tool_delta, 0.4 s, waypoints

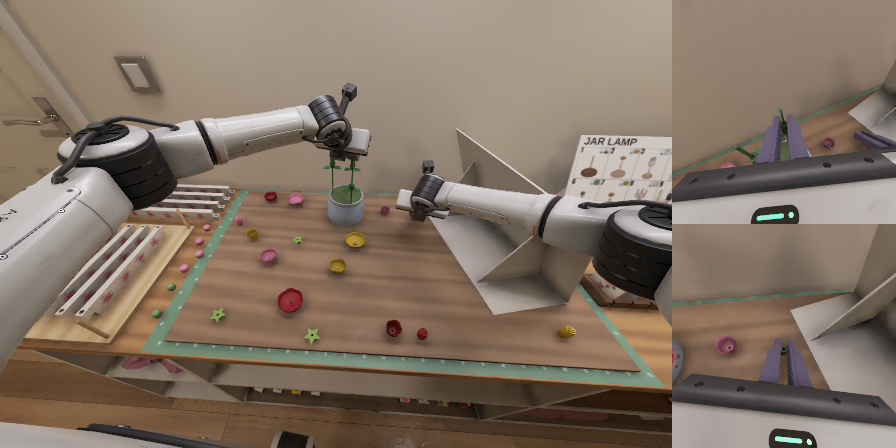R 262 483 551, 23 76 60, 94 0 -35, 12. L 51 311 615, 27 64 72, 94 0 -35, 12. Base. Camera 520, 0 69 72, 100 0 0

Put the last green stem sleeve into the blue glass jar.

R500500500500500500496 L499500501500499500515 B500500500
